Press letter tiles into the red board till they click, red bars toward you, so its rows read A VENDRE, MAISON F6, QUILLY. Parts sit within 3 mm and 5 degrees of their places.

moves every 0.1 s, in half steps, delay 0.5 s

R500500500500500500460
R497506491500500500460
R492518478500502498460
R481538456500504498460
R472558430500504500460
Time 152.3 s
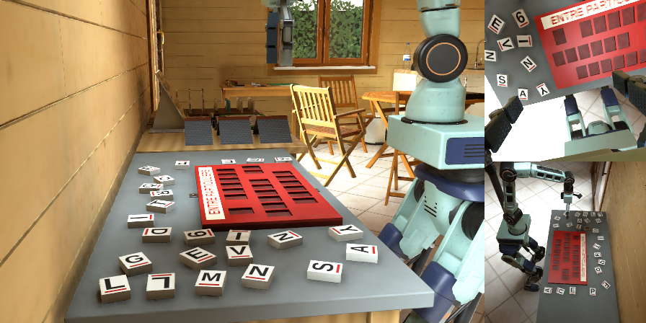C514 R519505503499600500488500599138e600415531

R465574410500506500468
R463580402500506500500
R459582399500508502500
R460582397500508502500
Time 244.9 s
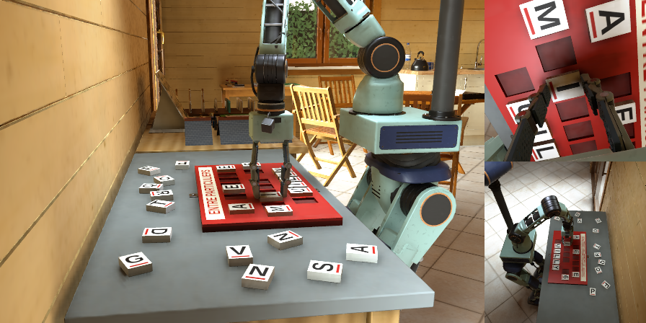C514 R516579521499600501401500487053e532436567

hold
R500496498498498500513
hold
R500498500
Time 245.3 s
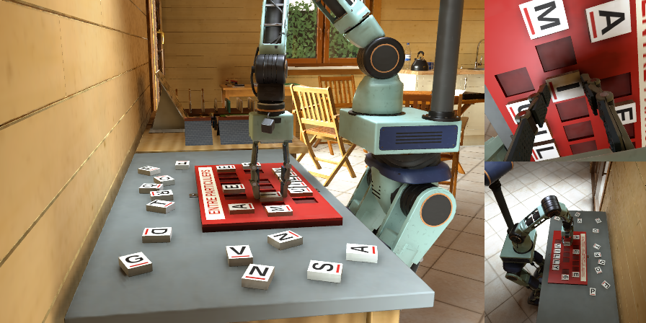C514 R516579521500600501401500487053e532436567

hold
R500494500
R500482500
R499476492
R502480478500496500500
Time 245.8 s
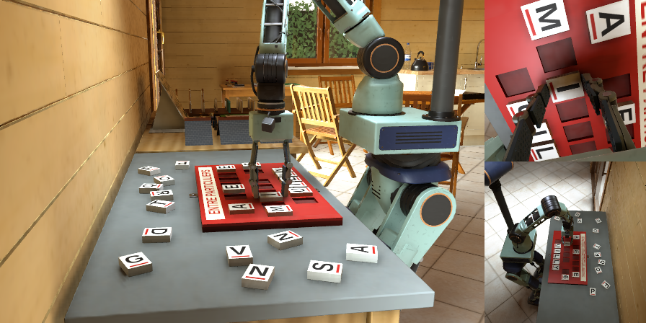C514 R516578520500600500401499487066e532436567

R503488450500490500500
R506494420500484498500
R507496396502478498500
R508498388500478500500
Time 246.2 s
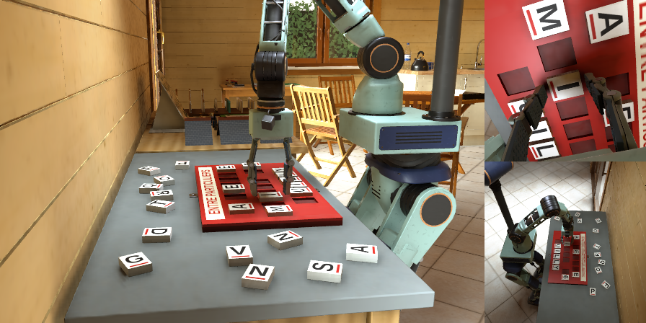C514 R516575520500600500401500487066e534434569

R509500380498476502500e474542432
R509502382500476502500e476546431
R509504382500476500500
R510506388498478500500
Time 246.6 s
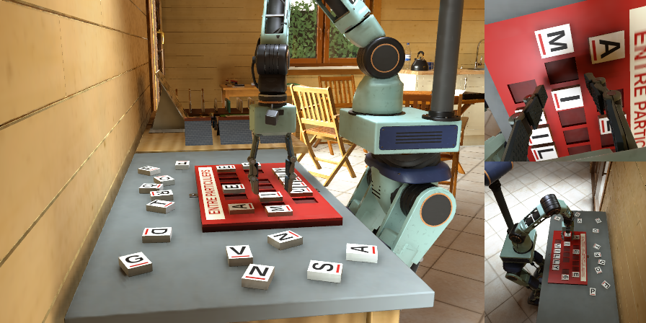C514 R517573504500600500403501475066e531438561

R508508410498482502500
R505512440498488502500
R502512466498494502500
hold
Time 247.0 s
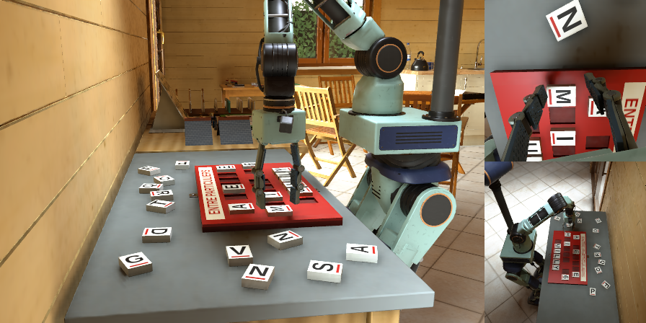C514 R519573481500600501408500460066e525448545

hold
hold
hold
R500514500
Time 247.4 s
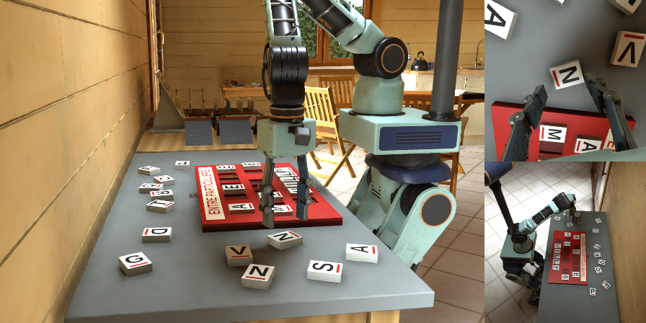C514 R520575463500600501413500450066e524455534

R500526498500498500500
R500528498
R500524500500500500478
R498514502
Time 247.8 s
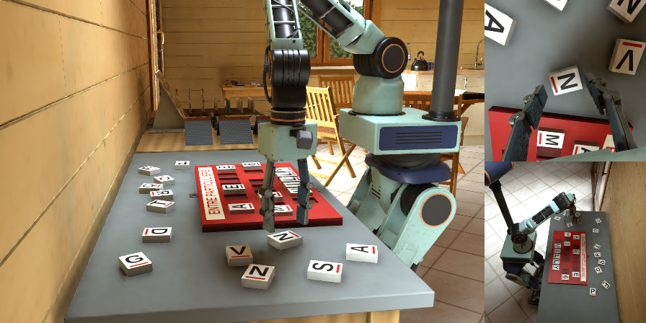C514 R520576463500600500414500450066e524455534

R498506500
hold
hold
R500480500
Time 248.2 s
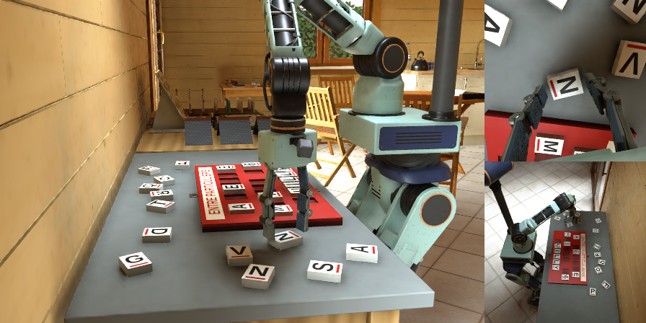C514 R520581462500600500414500449066e523458532

R500460502
R495452517500502500500
R489460539500504498500e498470544
R477472569500508498500e495468564
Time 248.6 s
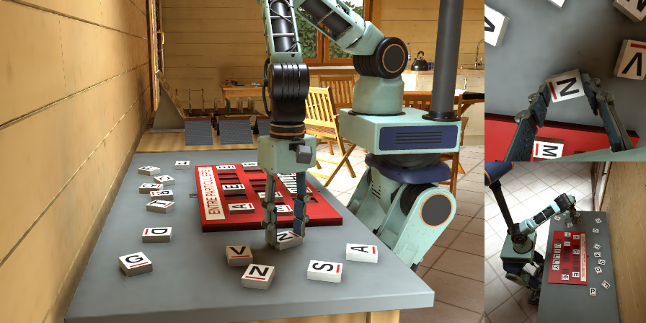C514 R520582462500600500414500449053e523459532

R466484598500514500500
R463492613500516500500
R462496621500516498500
R459498627502518498500
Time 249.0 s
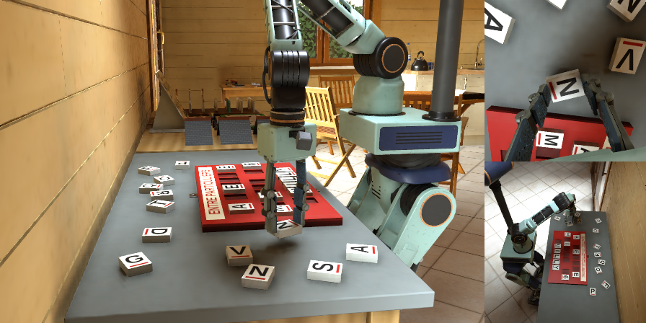C514 R519574465499600500413500450053e525452538

R459500625502518498500e511476583
R462500623502516500500e514480582
R461500625502516500500
R460500621500516500500
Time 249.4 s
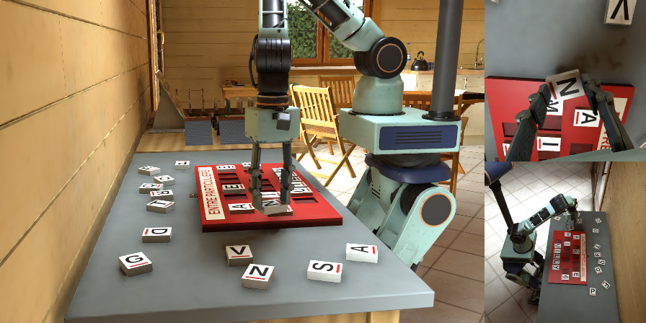C514 R512571487499600499409499459053e526443556

R460502623500518498500
R461502617502516500500
R464504609502516500500
R476504579502512500500
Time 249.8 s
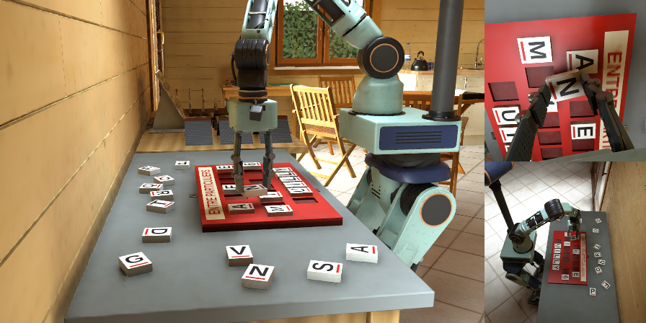C514 R503570515500600499404500471053e530438574

R485506548502506500500
R492514521
R497520506
R500514500
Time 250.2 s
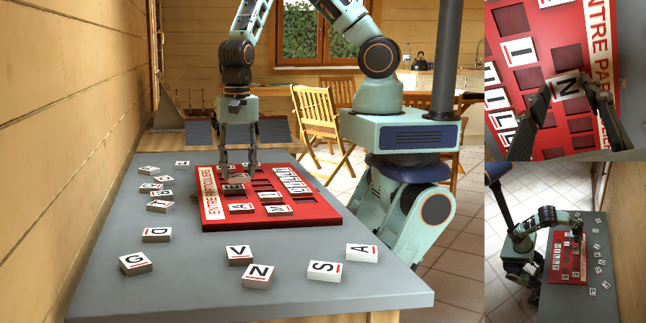C514 R495571541500600499401500483053e534437589

hold
hold
hold
R498510498e493510507
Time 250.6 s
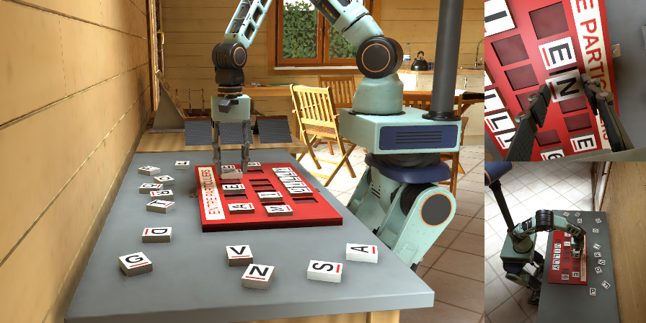C514 R492574551500600500401500488053e534438592

R498520498500502500500e485516503
R500522500e486514499
R500518500e489508496
R500516500e491508496
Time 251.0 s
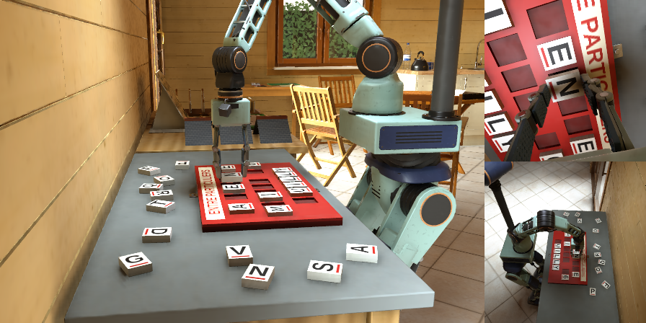C514 R492574551500600500401500488053e534438591

R500516500e491508496
R500520500e490510498
R500522500e488512498
Re490512498
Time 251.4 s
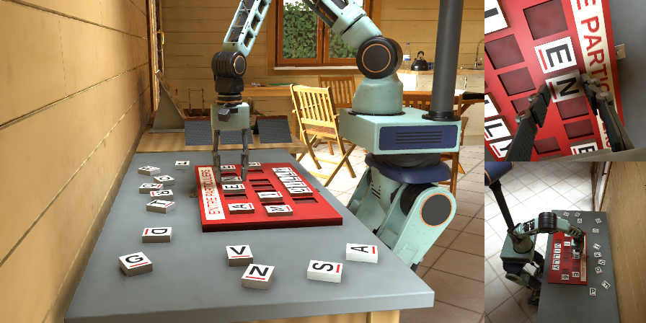C514 R492578551500600500401500488053e531441592

hold
R500510498
R500500498
R500498498
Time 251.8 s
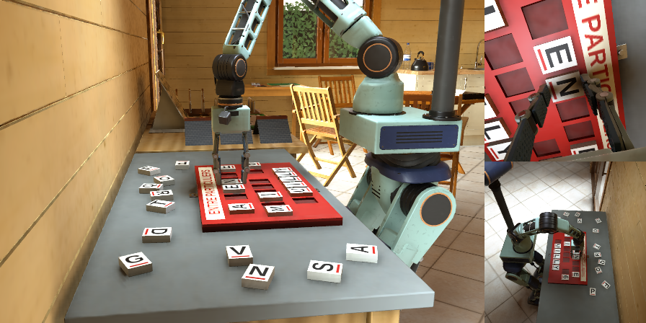C514 R492579551500600501401500488053e530441591

hold
hold
R500498498498500500513
hold
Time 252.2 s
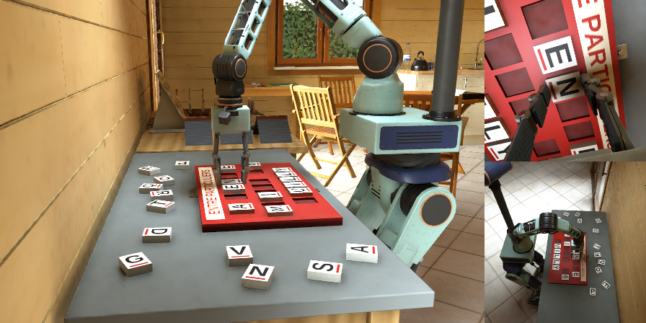C514 R492579551500600501401500488053e531441591

hold
hold
hold
hold
R500494500
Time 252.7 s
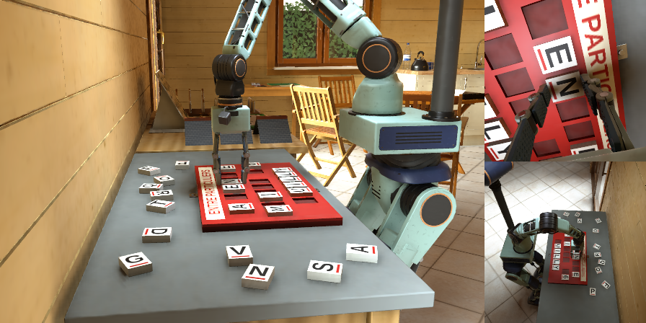C514 R492579551500600500401500488056e531441592

R498482500
R492476501
R478478500500502500500
R453486502500506498500
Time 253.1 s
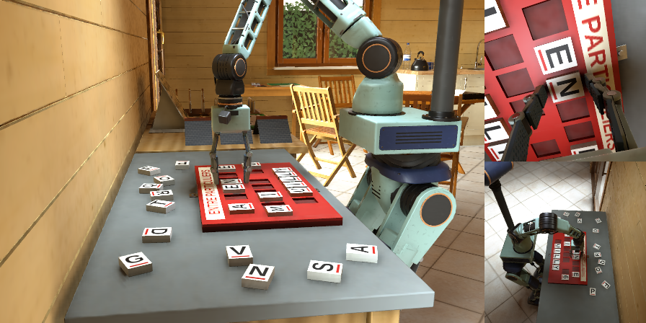C514 R492579551500600500401500488066e531441592

R425492501500508500500
R405496499500510500500
R392498501500512500500
R390502501500512500500
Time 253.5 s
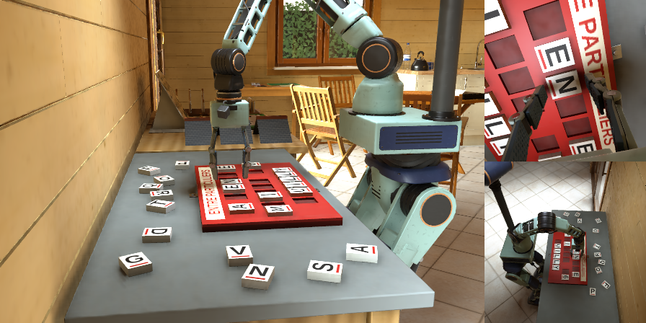C514 R488574551500600500401500490066e533440593

R388502500500510502500
R394504499502510502500
R396506502502510502500
R413510501500510502500e463560481
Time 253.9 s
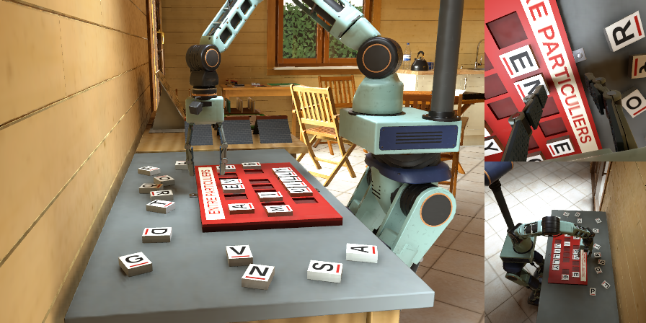C514 R470573551501600500400501497066e525448593

R443512500499506504500e474544487
R470510499501502504500e487524492
R488506498e497508495
hold
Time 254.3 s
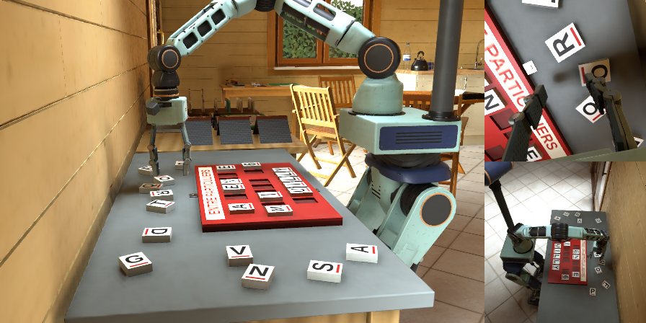C514 R447574552502600500400502505066e514462588

hold
hold
R500512502500502500500
R502524502
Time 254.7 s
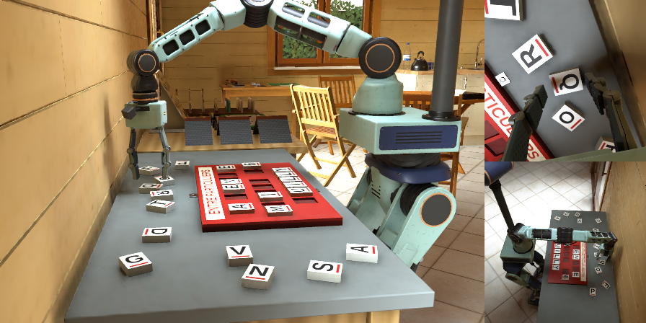C514 R438576552501600500400501508066e510469586

R502528502
R502524500500500500478
R500514500
hold
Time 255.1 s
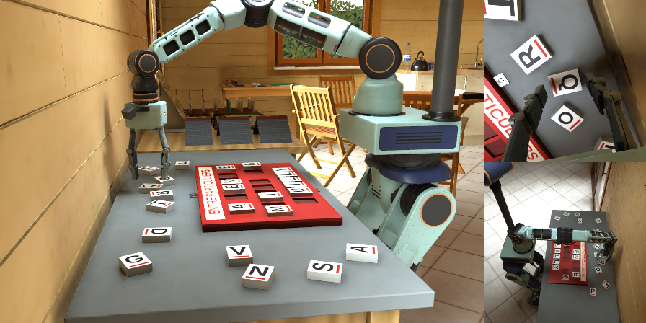C514 R439577552500600500400500508066e510470586

R500500500
hold
hold
hold
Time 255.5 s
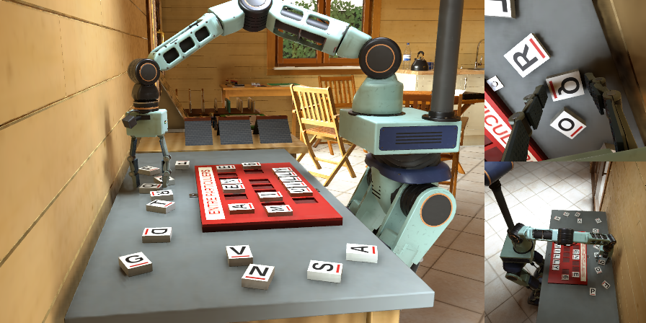C514 R439582552500600500400500509059e509472586

hold
R500480500
R502460498
R515452495
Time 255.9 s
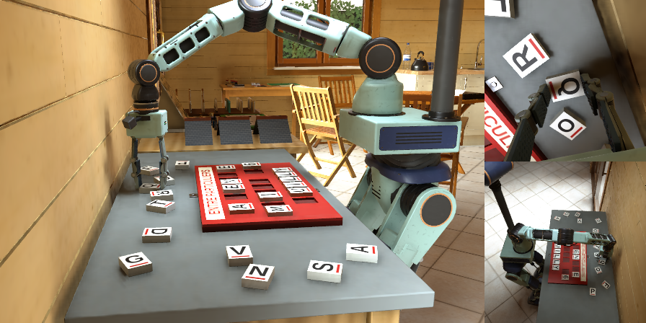C514 R439582552500600500400500509053e509472586

R537460488500498500500
R567472477500496500500
R593484466500494500500
R613492461500494498500e540436503
R619494460500494498500e541442499
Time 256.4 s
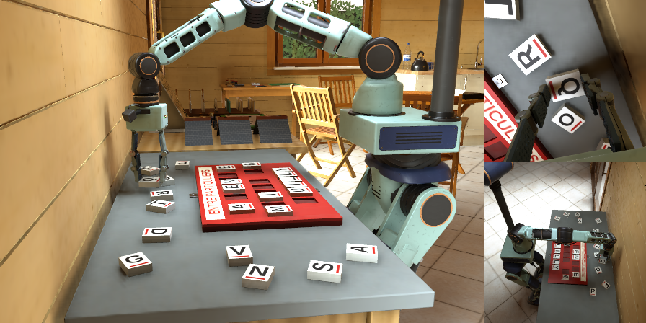C514 R441574551500600500400500508053e511467587

R619498460500492498500
R624500457499492496500
R622500457499492496500
R619500458500492498500
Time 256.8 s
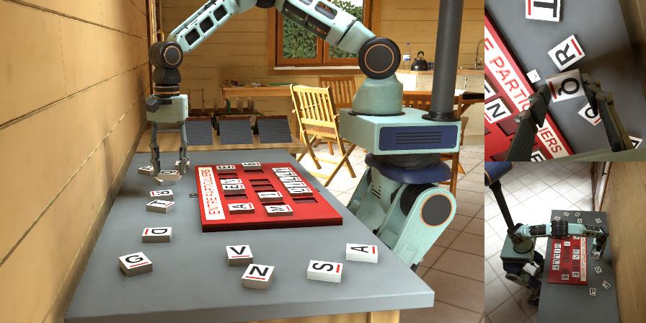C514 R459571545499600500400499505053e520453587

R620500456500492498500
R622500457500494498500
R621500459500494498500e533468461
R619500458500492498500
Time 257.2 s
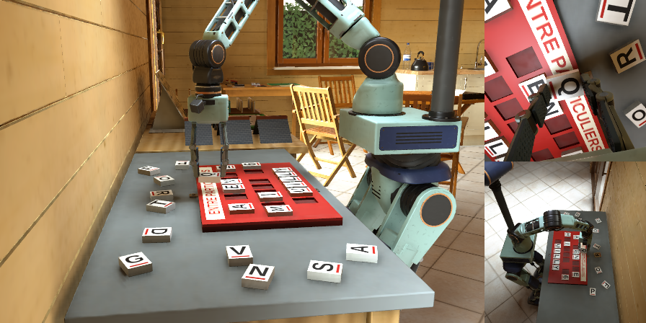C514 R485570535499600500400499499053e529441583

R611502459500492498500
R604504462498494498500
R578504471498496498500
R546506484500496498500
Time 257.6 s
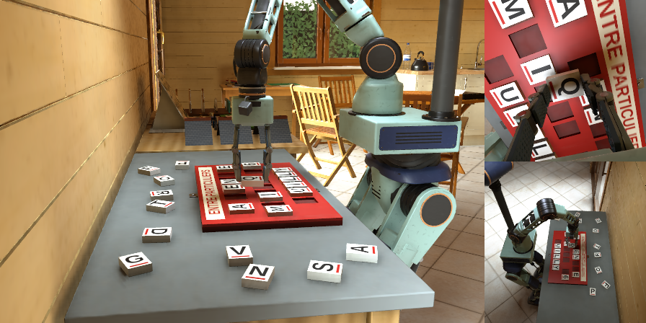C514 R515570525499600500400499493053e538431574

R522514492
R507520497
R500514500
hold
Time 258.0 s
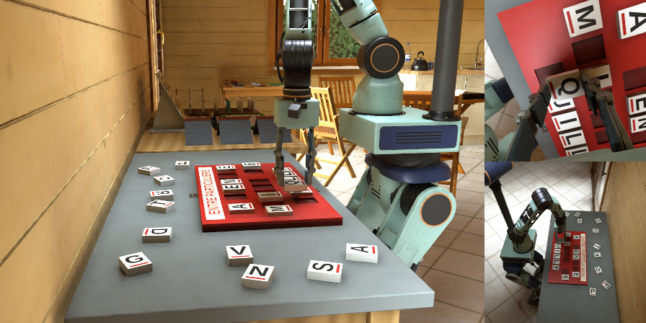C514 R534571518499600500401499489053e545427564

hold
R500510498
R501520496
R498520498
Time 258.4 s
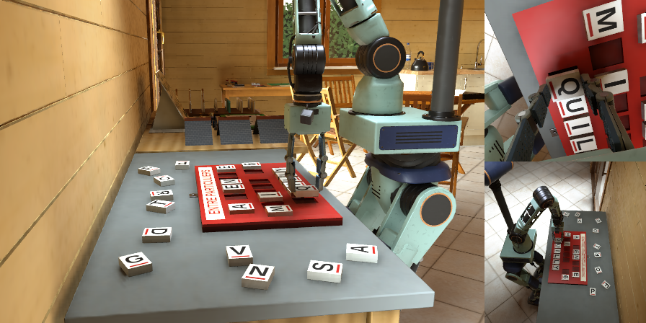C514 R537574517500600500401500488053e543428561

R498516500
R500516500
R498518498
R498518498
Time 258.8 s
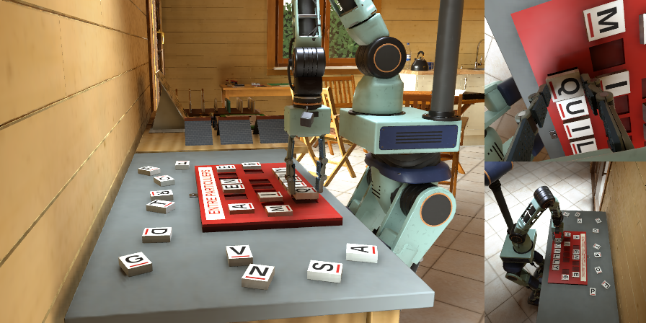C514 R537576516500600500401500488053e541430559

R498520498
R498520498
R498518498498500500500
R498508498
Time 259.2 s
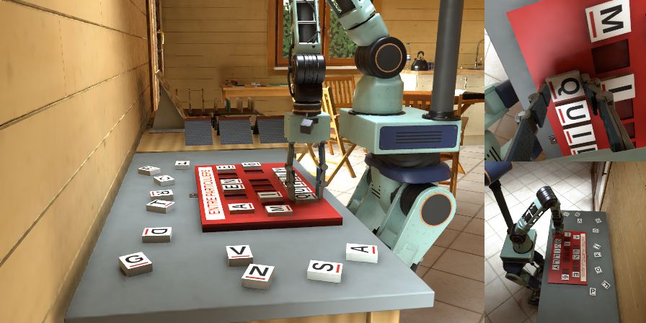C514 R537579516500600500401500488053e540431556

R498498498
R498496498
hold
hold
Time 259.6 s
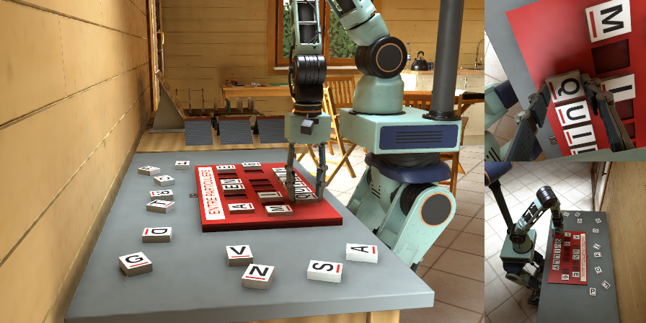C514 R537579516500600500401500488053e540431556

R500500500500500500500
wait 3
R500500500500500500513
hold
hold
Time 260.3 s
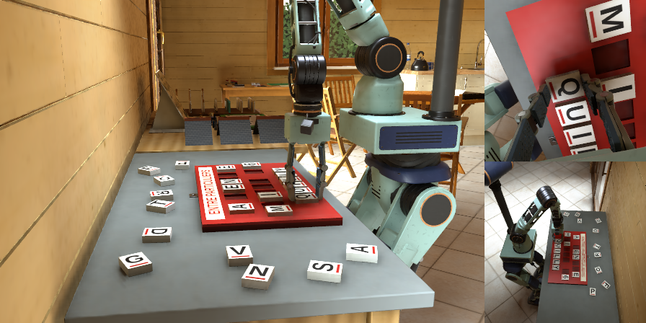C514 R537579516500600500401500488053e540431556

hold
R500494500
R500482500
R501474494500502500500
R504476480500504500500
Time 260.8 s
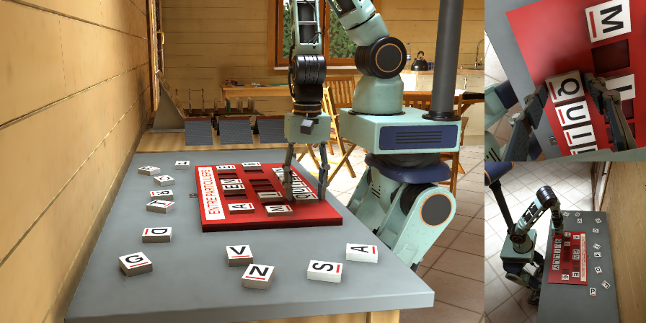C514 R537579516500600500401500488066e540431556

R510484457500506500500
R517492428500510500500
R524496401500514500500
R526498389500516500500
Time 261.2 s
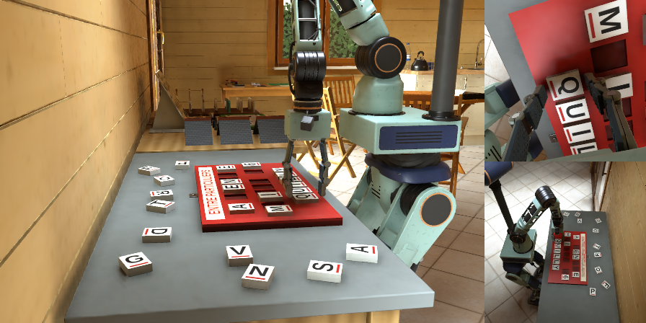C514 R537576516500600500401500488066e542429559

R527498383500516500500
R527500385500516500500e492536430
R527502385498516500500e496538430
R529502383498516500500e503538427
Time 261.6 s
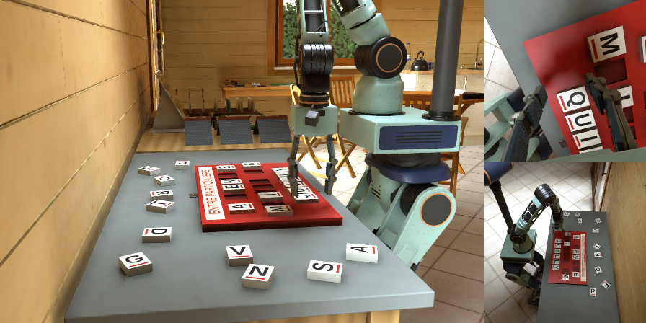C514 R540573501500600500400500496066e543430551

R529502383498516502500e507540426
R526504391498516502500
R521508406498514502500
R516512436498510500500
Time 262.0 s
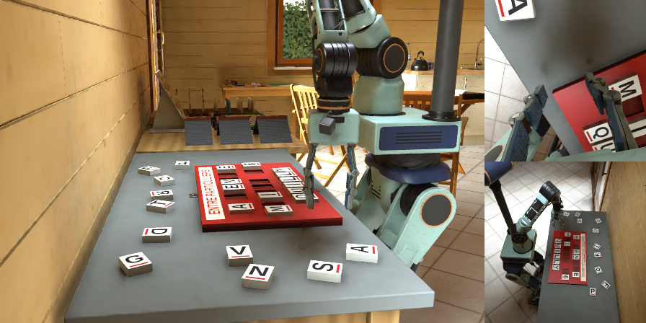C514 R546573476500600501400500508066e541438534

R509512463
R503506484
R501502496498500502500
hold
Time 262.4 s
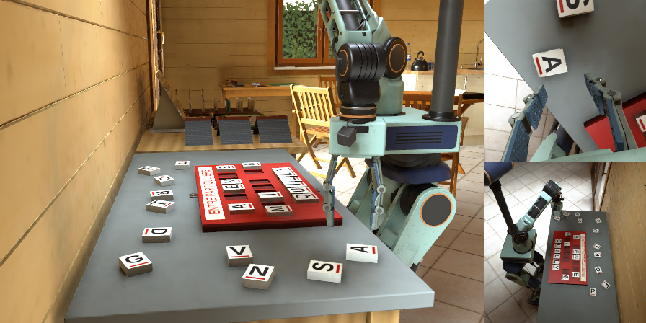C514 R552574452500600501402500520066e543448518

hold
R500514500500502500500
R502526500
R502530498
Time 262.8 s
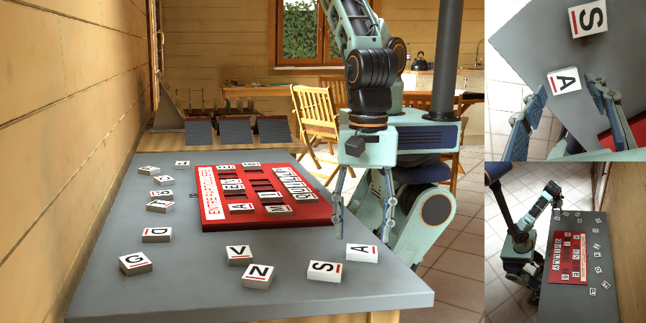C514 R553576447500600500403500522066e544451515

R500524500500500500478
R500514500
R500506500
hold
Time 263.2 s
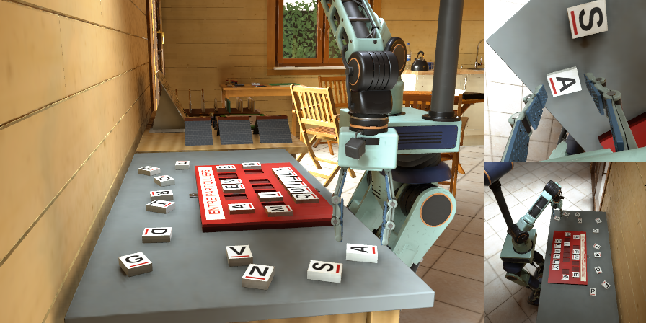C514 R553579447500600500403500523066e544452513

hold
hold
hold
hold
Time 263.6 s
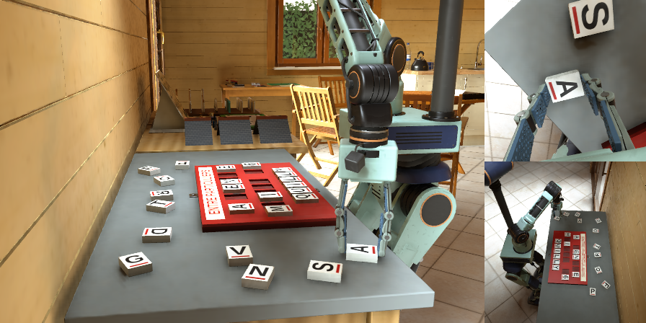C514 R553582447500600500403500523053e544454512

R500480500
R498458502
R491452515500498500500
R482460531500496500500
R467472557500490498500
R453482581500486498500e472468568
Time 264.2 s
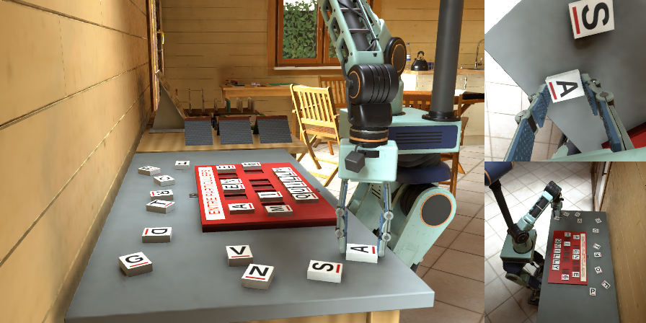C514 R553582447500600500403500523053e544453513

R442490595500484498500e470470578
R440496599502484500500e476474575
R442500599502484500500
R441500601502482500500
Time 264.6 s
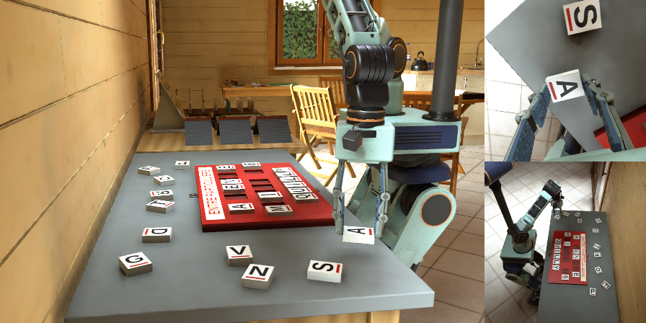C514 R551572451499600499402500521053e543445521

R439500603502482498500
R439502601500484498500
R442502595500484500500
R448502588502484500500
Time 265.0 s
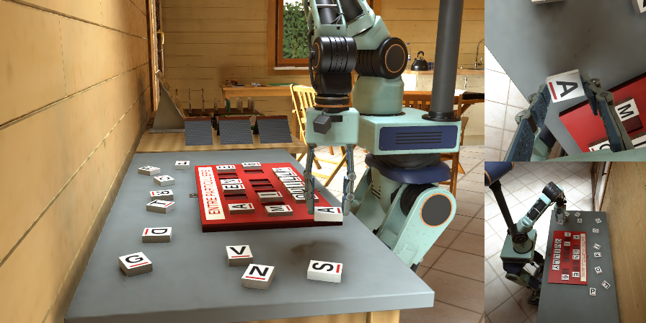C514 R538570472500600499400500509053e538439538

R462504564502488500500
R476508540502494500500
R489514516
R497520504
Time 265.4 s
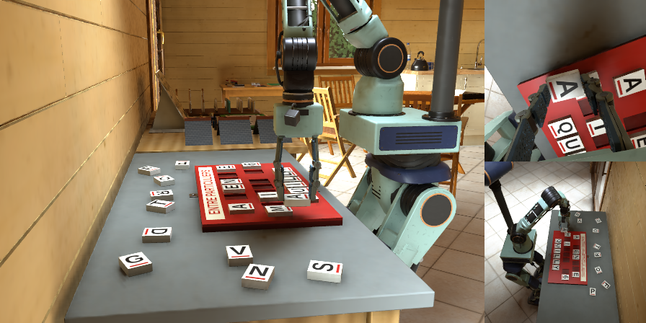C514 R523571497500600499400500494053e535435556

R500514500
hold
hold
hold
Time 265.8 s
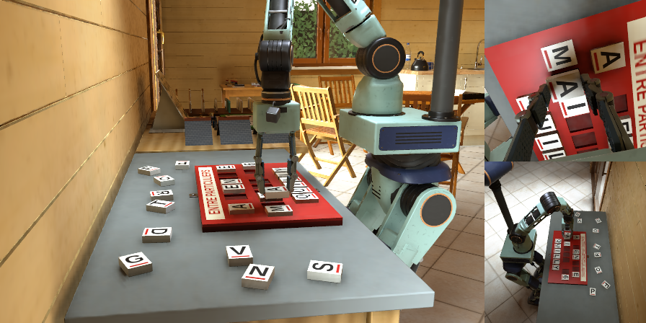C514 R518572508500600500401500488053e534435562

R500510500500498500500e490508500
R500520500
R500522498
R500518498
